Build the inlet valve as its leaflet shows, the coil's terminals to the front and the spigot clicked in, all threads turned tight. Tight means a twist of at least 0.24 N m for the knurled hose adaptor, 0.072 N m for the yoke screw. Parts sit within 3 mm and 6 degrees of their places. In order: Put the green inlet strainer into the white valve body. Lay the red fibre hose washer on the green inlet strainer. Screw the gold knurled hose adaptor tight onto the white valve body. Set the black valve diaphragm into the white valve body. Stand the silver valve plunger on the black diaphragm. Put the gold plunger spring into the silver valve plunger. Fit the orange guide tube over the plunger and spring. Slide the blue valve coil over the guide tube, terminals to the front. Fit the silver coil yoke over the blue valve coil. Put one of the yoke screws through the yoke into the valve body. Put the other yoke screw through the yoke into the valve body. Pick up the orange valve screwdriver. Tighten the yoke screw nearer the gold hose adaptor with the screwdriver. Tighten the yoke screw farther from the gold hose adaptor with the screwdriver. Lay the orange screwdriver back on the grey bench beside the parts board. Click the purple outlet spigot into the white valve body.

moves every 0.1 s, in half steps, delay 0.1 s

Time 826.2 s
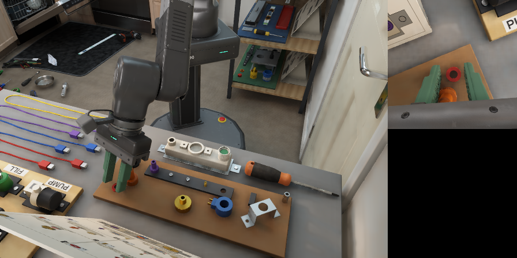C542 R456626341474590465421500561031e493510423

hold
hold
R502498501499500502497
R502498501499500502496
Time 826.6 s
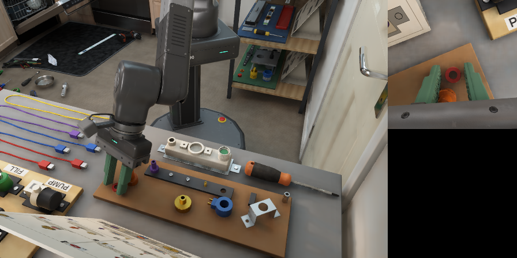C542 R456627341473590465421500561031e493510423

hold
R501496503500500500497
hold
R501498503500500500497
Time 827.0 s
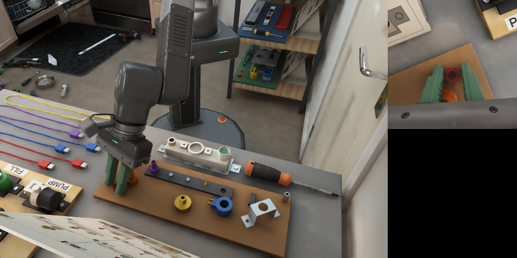C542 R456627341473590465421500561024e494510423

hold
R502498501500500500497
hold
hold
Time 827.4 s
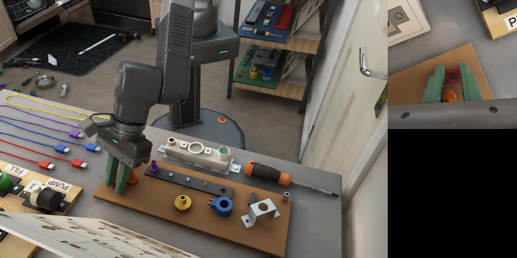C542 R456627341473590465421500561020e494510423

R501498503500500500496
R501498503500500500509
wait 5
R501478503
R504458505
R523444508500496500500
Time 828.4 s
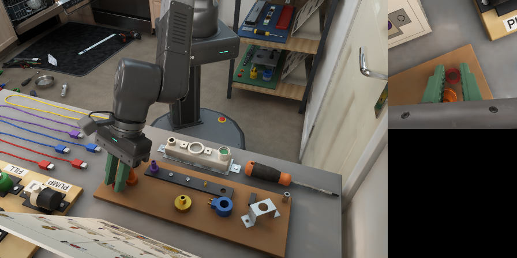C542 R457623341473590465421500561020e494507425

R547444515500492500500
R572460523500488500500
R591484531500486500500
R599494533500484500500
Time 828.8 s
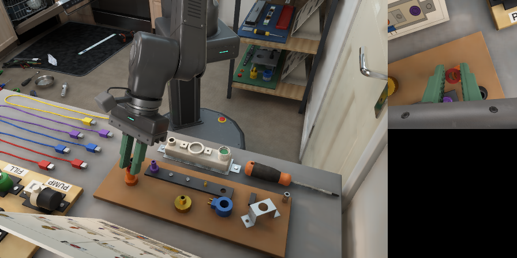C542 R468615344475590464417500556020e499500430

R600494534500484500500
R599494533500484500500
R599494533500482500500
R599494533501482498500
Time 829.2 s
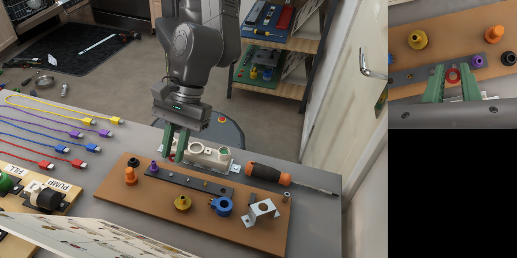C542 R493614352480590460410499543020e511494436

R599494533501484498500
R593496530500484500500
R581500528500486500500
R552508518499492497500
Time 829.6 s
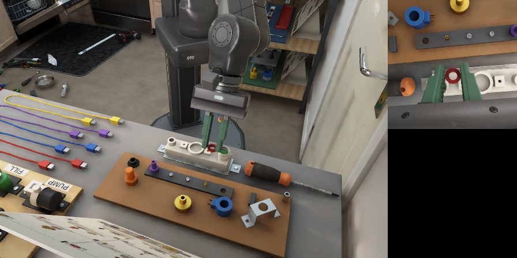C542 R513614358485590459405499533020e521491441

R524516511499496497500
R509514505
hold
hold
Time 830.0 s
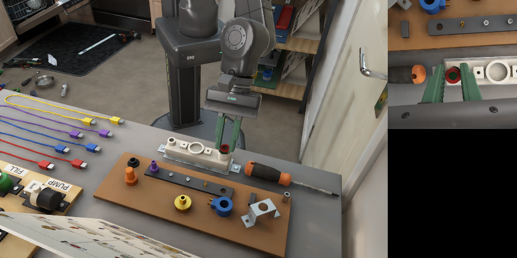C542 R516616359487590458405500531020e522492440

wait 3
R497500501
hold
R497498501
hold
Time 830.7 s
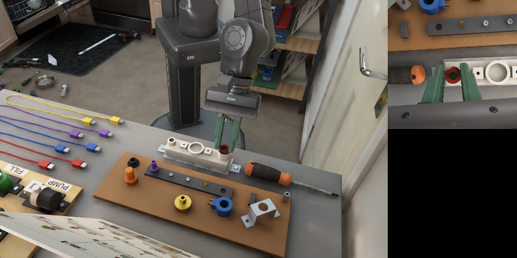C542 R515616359487590458405500531020e522492440

hold
R499500502
R500502500
R500506500
R501508503
hold
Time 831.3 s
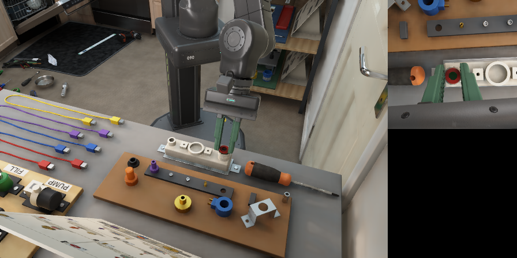C542 R515617358487590458405500531020e522493439

hold
hold
R499498502500500500510
R499498502500500500509
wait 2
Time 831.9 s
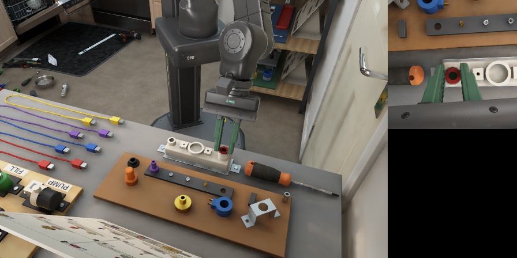C542 R515618358487590458405500531020e522493439

hold
hold
hold
hold
R490498490504510500517
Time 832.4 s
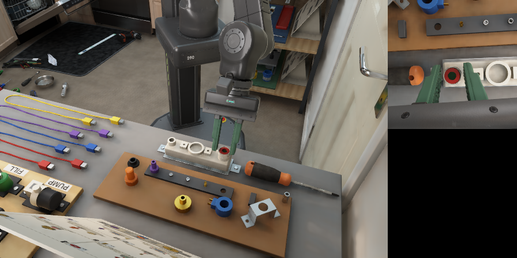C542 R515618358487590458405500531029e522493439

R478498478509522496500
R473498471513530494500
R471498470515532495500
R472498468516532493500
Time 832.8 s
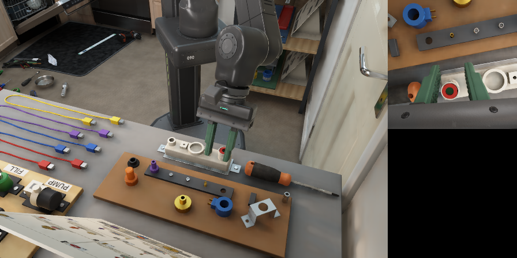C542 R510618353483594469413500549046e521497435

R472496468514534492500
R472496468512534491500
R472496468513534489500
R473496466511532488500
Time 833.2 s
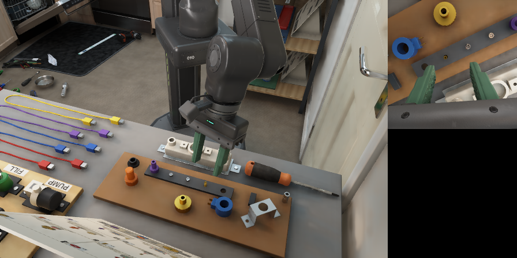C542 R504617345484597484428500570046e517504428

R473496466510532487500
R473496466510534487500
R473496466510534487500
R476496466508532486500
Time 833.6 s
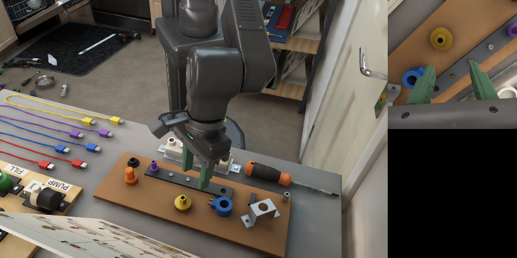C542 R498617337491599494448500585046e512513421

R475496467507532488500
R481500473506526490500
R486506480503520490500
R493506492
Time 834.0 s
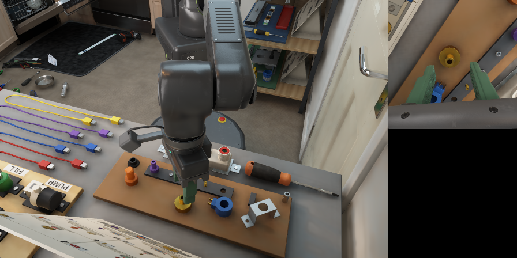C542 R494617331499600500466500594046e507522416

hold
R501498503500500500500
hold
hold
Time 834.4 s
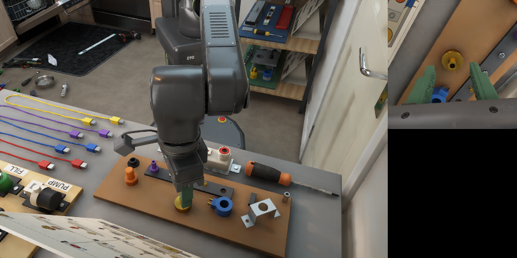C542 R493618331500600500467500594046e507523415

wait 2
R503498502
hold
R502498504
hold
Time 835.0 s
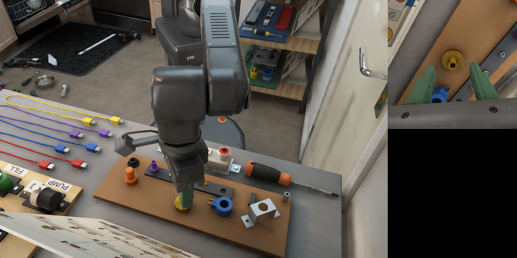C542 R493618331500600500467500594046e507523415

hold
hold
R501514503
R501528503
R501536503
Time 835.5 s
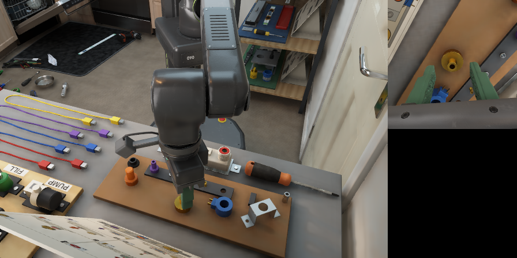C542 R493621331500600500467500594046e507524415

R502532501
R501528503
R501520503
R501508503
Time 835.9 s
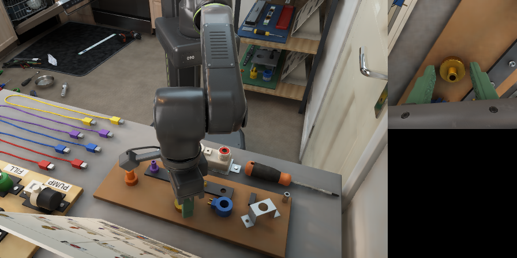C542 R493627331500600500467500594046e507527413

hold
R501498503500500500460
R501498503500500500460
R502498501500500500460
hold
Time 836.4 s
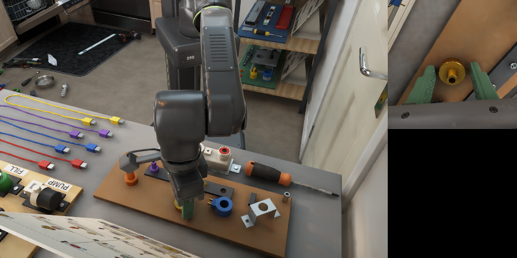C542 R493628331500600500467500594033e507528413

R501498503499500502490
R501498503499500502490
R501498503500500500490
hold
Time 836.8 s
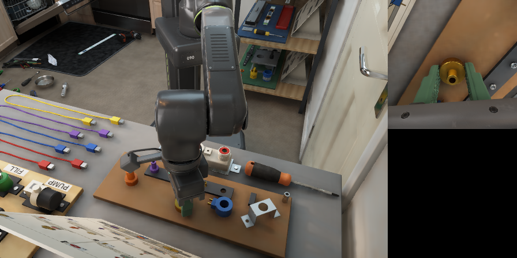C542 R493628331500600500467500594033e507528413

hold
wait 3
R501480503
R505462507500502500500
R519452527500504500500
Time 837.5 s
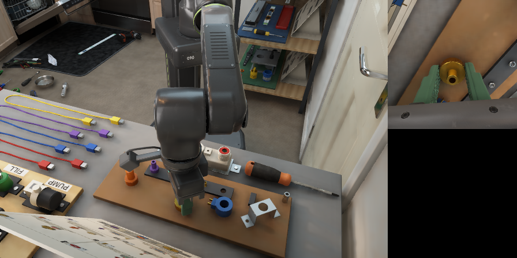C542 R494624331500600500467500595033e507525414

R535454548500506500500
R549462564500506500500
R555476573500508500500
R558484577500508500500
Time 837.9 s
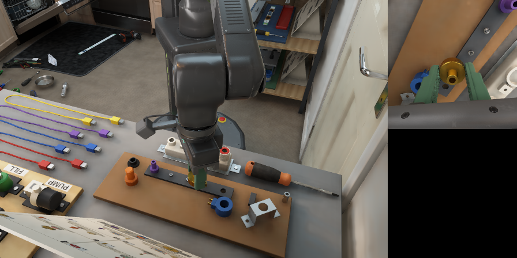C542 R503617343500600499472501596033e512510423

R558484577500508500500
R552486571502508501500
R543490561502508501500
R530504540
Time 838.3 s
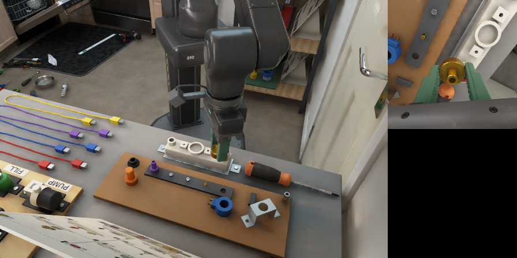C542 R514615358499600500478500598033e518499432

R514514520
R503512506
hold
hold
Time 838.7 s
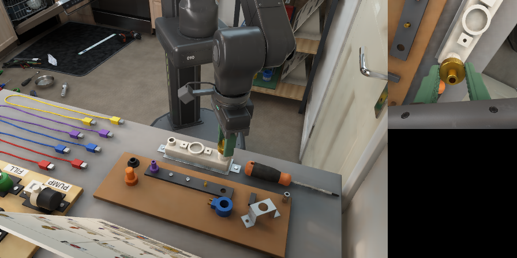C542 R516617360499600500479500598033e519499432

hold
hold
hold
R499498502
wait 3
R500500500
R498502499
R499504502
R501506503
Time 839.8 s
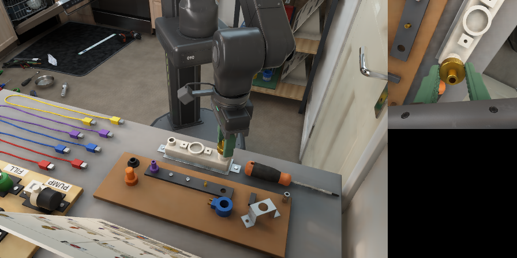C542 R516617360499600500479500598033e519500432

R501508503
R499508502
hold
hold
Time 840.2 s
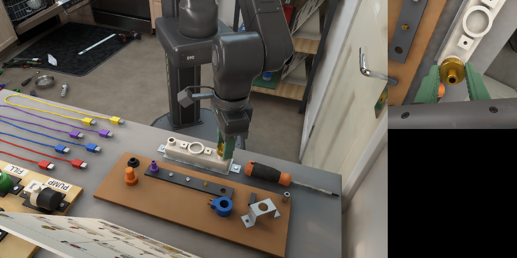C542 R516619360499600500479500598033e519501431

R500500500498546499500
R500500500498592499500
R500500500498608499500
R500500500500610500500
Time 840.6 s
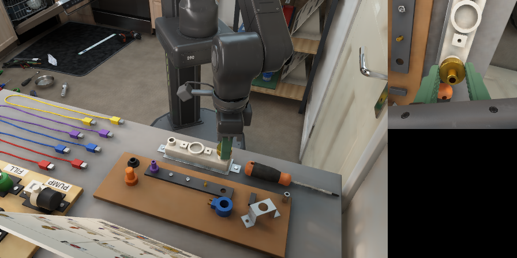C542 R516619360500600500522500598033e519501431

R500500500500610500500
R499500502499610502500
R499500502499610502500
R501500503500608500500
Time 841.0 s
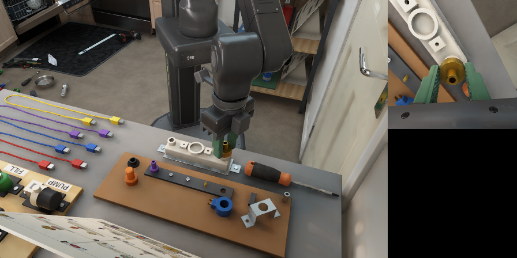C542 R516619360500600501586500550033e519501431

R501500503500608500500
R501500503499610502500
R501500503499610502500
R501500503500608500500
